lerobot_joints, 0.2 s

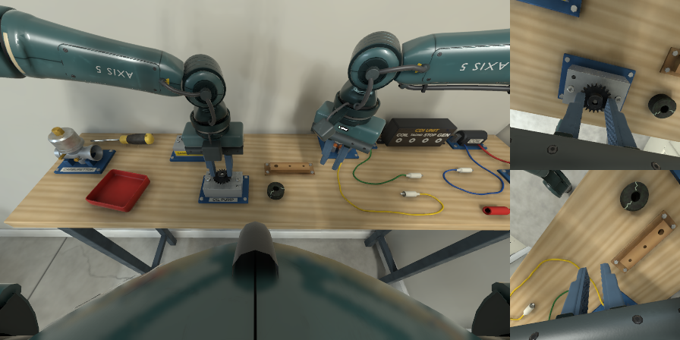R joints 112 44 -111 115 -78 79 102, 407 -168 1009, 1 0 -100, 58 81 0, 17. L joints 111 27 -114 109 -76 71 -104, 404 79 979, -1 0 -100, 0 -100 0, 28. Torso joints 411. Base. Head 0 50. Camera 107 0 1335, 64 0 -77, 0 -100 0
{"right_j1.pos": 112.5, "right_j2.pos": 44.1, "right_j3.pos": -110.9, "right_j4.pos": 115.1, "right_j5.pos": -77.9, "right_j6.pos": 78.9, "right_j7.pos": 102.4, "right_grip.pos": 15, "left_j1.pos": 110.6, "left_j2.pos": 26.7, "left_j3.pos": -113.6, "left_j4.pos": 109.1, "left_j5.pos": -75.9, "left_j6.pos": 71.4, "left_j7.pos": -103.7, "left_grip.pos": 25, "t1.pos": 411.2, "forward.pos": 0.0, "left.pos": 0.0, "turn_left.pos": 0.0, "pan.pos": 0.0, "tilt.pos": 49.9}

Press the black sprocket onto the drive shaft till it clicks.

{"right_j1.pos": 112.5, "right_j2.pos": 44.1, "right_j3.pos": -110.9, "right_j4.pos": 115.2, "right_j5.pos": -77.9, "right_j6.pos": 78.9, "right_j7.pos": 102.4, "right_grip.pos": 15, "left_j1.pos": 115.2, "left_j2.pos": 27.5, "left_j3.pos": -111.8, "left_j4.pos": 110.4, "left_j5.pos": -71.2, "left_j6.pos": 74.1, "left_j7.pos": -104.0, "left_grip.pos": 62, "t1.pos": 411.1, "forward.pos": -0.1, "left.pos": 0.0, "turn_left.pos": 0.0, "pan.pos": 0.0, "tilt.pos": 49.9}
